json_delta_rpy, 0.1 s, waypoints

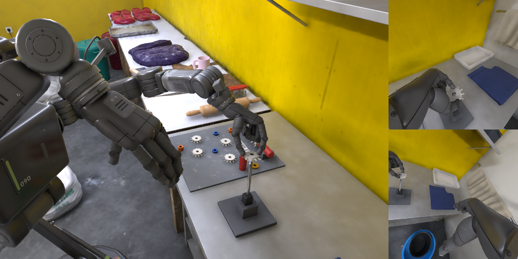R 551 -132 424, 0 0 -100, 100 0 0, 96, tips 15 -12 123, 21 106 124, 4 106 125, -13 107 122, -28 104 102. L 702 161 261, 19 -52 -83, -94 -34 0, 17, tips 15 -25 124, 15 -69 125, 6 -45 62, -10 -43 56, -22 -42 51. Base. Camera 750 -445 731, -27 79 -55, 95 30 -4

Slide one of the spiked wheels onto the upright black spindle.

{"right": {"position": {"x": -0.4, "y": 0.8, "z": -0.4}, "rotation": {"roll": -0.1, "pitch": 0.1, "yaw": 0.0}}, "left": {"position": {"x": -0.5, "y": 1.8, "z": -9.3}, "rotation": {"roll": 0.4, "pitch": 0.0, "yaw": 0.0}, "grip": 0.02, "thumb": {"thumb_x": 1.1, "thumb_y": -7.9, "thumb_z": -1.9}, "index": {"index_x": 0.8, "index_y": 7.3, "index_z": -1.8}, "middle": {"middle_x": 0.0, "middle_y": 1.0, "middle_z": 1.4}, "ring": {"ring_x": -0.3, "ring_y": 0.6, "ring_z": 0.2}, "little": {"little_x": 0.7, "little_y": 0.8, "little_z": 0.7}}, "base": {"forward": 0.0, "left": -0.1, "turn_left": 0.0}}
